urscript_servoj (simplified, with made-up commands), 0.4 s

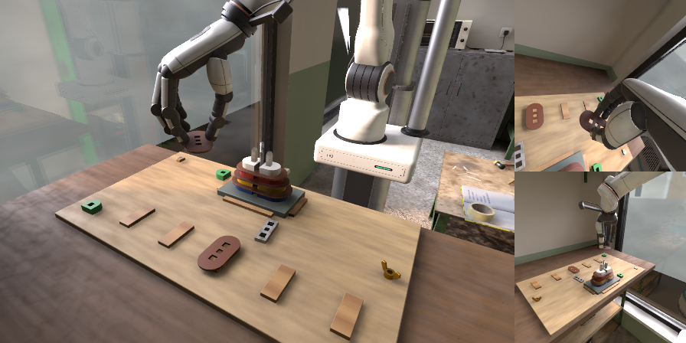R joints 11 8 103 -45 48 41, 650 -178 179, 2 -2 -100, 70 -71 3, 30, tips 20 42 177, 29 91 178, 5 95 178, -18 87 173, -39 90 155. Torso joints 459. Base. Camera 1054 184 380, -77 -44 -47, -51 86 1
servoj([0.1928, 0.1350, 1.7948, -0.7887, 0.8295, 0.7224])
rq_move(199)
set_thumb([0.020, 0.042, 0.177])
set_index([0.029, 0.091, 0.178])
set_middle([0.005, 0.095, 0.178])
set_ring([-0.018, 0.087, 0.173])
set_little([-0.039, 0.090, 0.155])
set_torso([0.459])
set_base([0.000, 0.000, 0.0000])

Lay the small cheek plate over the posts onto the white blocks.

servoj([0.2581, -0.0771, 2.0278, -0.2573, 0.6123, 0.0034])
rq_move(226)
set_thumb([0.023, 0.056, 0.173])
set_index([0.029, 0.083, 0.176])
set_middle([0.006, 0.090, 0.177])
